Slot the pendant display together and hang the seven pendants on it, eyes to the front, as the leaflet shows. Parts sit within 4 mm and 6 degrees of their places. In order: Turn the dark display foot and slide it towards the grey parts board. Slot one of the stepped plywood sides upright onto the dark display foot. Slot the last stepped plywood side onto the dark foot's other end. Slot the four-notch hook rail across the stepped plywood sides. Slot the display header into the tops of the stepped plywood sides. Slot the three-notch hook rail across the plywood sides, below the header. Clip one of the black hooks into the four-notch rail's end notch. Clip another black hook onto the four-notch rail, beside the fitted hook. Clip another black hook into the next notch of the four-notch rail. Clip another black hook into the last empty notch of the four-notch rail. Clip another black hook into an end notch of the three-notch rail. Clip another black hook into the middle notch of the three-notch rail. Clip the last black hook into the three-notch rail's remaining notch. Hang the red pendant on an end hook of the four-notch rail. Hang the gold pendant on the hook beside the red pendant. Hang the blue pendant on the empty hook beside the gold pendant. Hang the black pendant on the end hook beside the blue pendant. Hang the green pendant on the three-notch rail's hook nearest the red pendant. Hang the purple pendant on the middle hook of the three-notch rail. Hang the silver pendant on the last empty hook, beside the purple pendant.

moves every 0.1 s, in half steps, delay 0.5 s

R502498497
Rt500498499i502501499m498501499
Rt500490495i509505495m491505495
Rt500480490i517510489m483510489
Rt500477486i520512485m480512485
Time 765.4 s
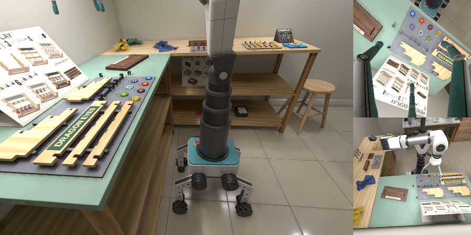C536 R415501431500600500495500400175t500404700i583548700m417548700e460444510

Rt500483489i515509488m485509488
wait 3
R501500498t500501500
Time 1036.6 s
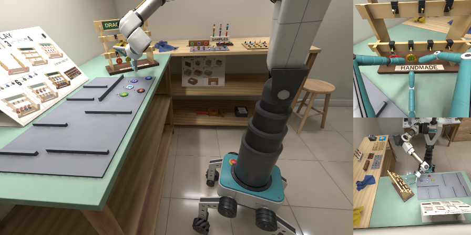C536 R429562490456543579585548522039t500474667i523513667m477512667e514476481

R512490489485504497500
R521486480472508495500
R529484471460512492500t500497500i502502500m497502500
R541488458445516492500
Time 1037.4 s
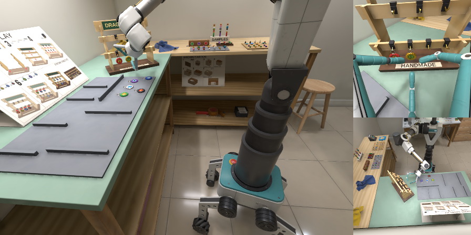C536 R431562487459551576587548515040t500473667i523513667m477513667e516475484

R567522420424544484500
R563524422428546485500
R558526426434546484500
R549524434442542485500
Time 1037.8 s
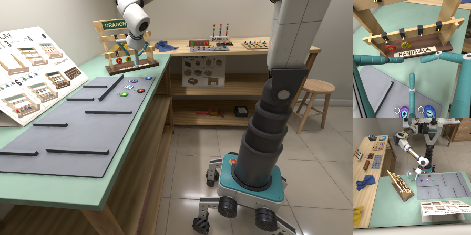C536 R440564478471576558589543488046t500470667i525515667m474515667e523475493

R543520444454536486500
R532514456466526489500
R523510470477518491500
R514504480486510495500
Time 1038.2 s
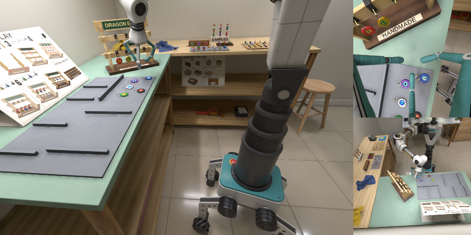C536 R451569465488595528585524453046t500470667i525515667m474515667e528482500

R508502488492506497500
hold
hold
R501498498
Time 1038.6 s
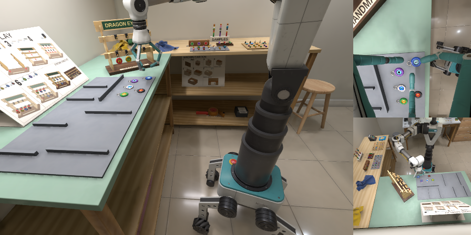C536 R458572455498600505576505435046t500470667i525515667m474515667e531488503

hold
hold
hold
hold
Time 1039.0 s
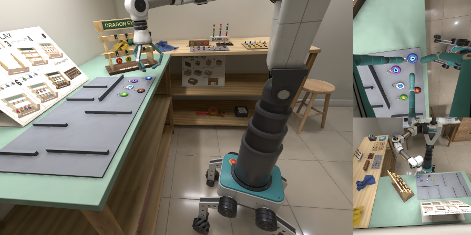C536 R459573453500600500573500432046t500470667i525515667m474515667e532490503

R501498498500492500500
R501498498500482500500
R501498498500468500500
R501498498498456499500e500496500
R501496498498442499500
R501496498497428501500
R502496497497418501500
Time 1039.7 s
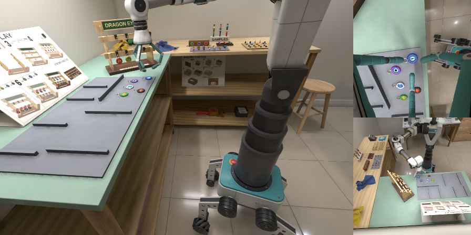C536 R459573453500600500574500433046t500470667i525515667m474515667e532490503

R501498498497412501500
R501498498498410499500
R501498498500408500500
R502496497500408500500
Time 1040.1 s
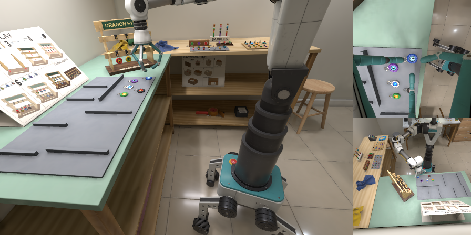C536 R459573453501600499588499453046t500470667i525515667m474515667e532489503

R502496497499408502500
R501498498499408502500
R501498498501408503500
R501498498501412503500
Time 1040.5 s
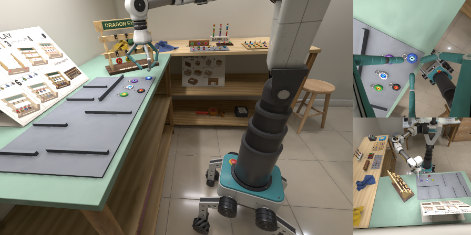C536 R459573453501600498600499497046t500470667i525515667m474515667e532490503

R502498497501416503500
R502498497502426501500
R501498498502438501500
R501498498502454501500e500494500
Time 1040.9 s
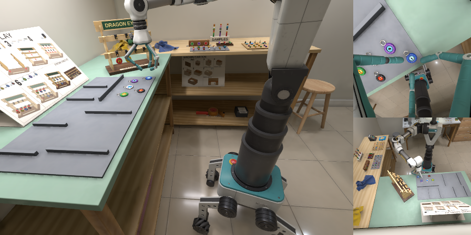C536 R459573453501600499589499545046t500470667i525515667m474515667e532490503

R501498498502468501500
hold
R501498498502490501500
hold
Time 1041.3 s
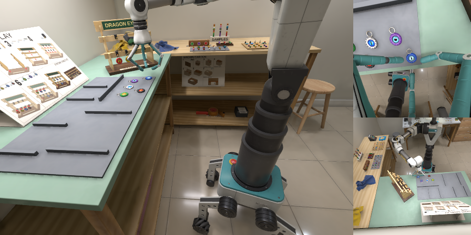C536 R459573453501600499561500579046t500470667i525515667m474515667e532490503

hold
hold
hold
hold
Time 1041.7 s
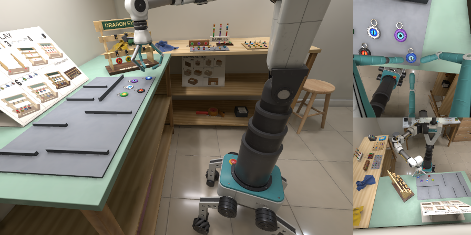C536 R459573453500600500547500588046t500470667i525515667m474515667e532489503

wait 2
R501512496500498500500
R500526493499496502500
R501542491497494501500
R501550491498492499500
R503546492
R500538493500496500500
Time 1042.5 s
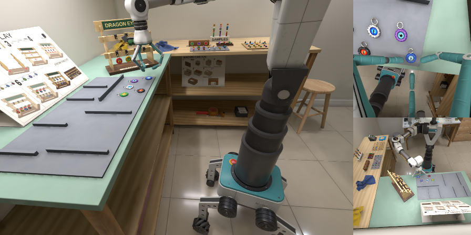C536 R459573454500600501546499589046t500470667i525515667m474515667e532489503

R501528496
R502522497
R501514498
hold
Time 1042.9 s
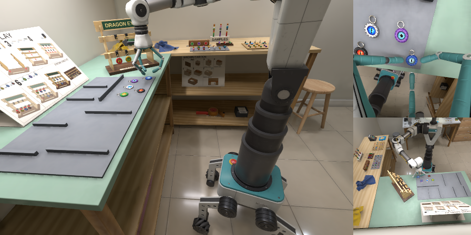C536 R459580453500600500543500590046t500470667i525515667m474515667e531493503

hold
Rt500502500i498498500m502499500
Rt500508500i493496500m507496500
Rt500511500i491494500m510494500
